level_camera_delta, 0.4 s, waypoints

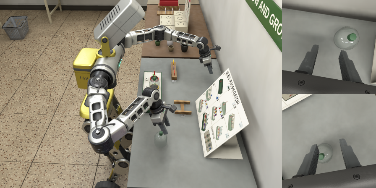R 108 892 772, 36 93 -10, -28 0 -96, 42. L 444 938 1306, 40 91 -7, -16 0 -99, 42. Base. Camera 1065, -1 66 75, 100 2 0

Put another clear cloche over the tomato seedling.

R500500500 L498500502500500500501 B511499468
